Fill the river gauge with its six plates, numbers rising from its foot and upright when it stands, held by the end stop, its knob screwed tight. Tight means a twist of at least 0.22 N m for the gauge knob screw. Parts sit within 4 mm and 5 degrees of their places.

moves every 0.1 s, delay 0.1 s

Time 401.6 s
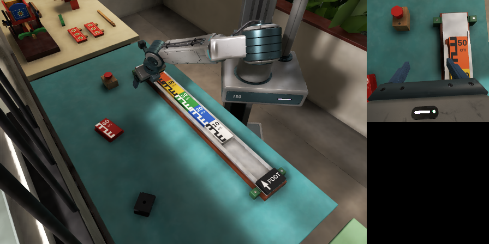C549 R451679456466585540575499566090e547601399

R473500453499495500500
R473501454500495500500
R473501454500495500500
R472502454499495500500
R473503454499495500500e485519498
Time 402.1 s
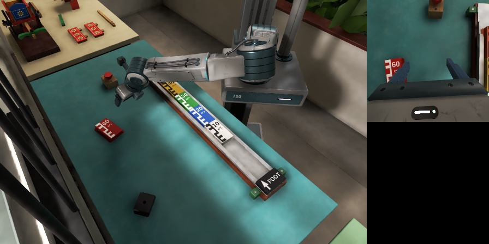C549 R437679431463586536569499573090e542610396

R474507455499496500500e484523498
R476511458499497500500
R482514470500498500500
R489515482
R495510492499499501500
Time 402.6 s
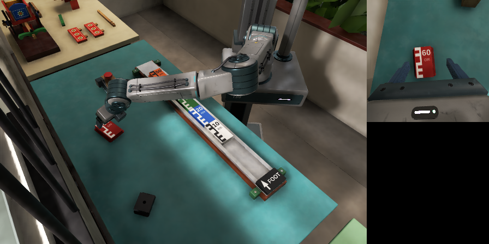C549 R425684410462586534565499576090e534621395

hold
hold
hold
R497510503
R494519505500499500500
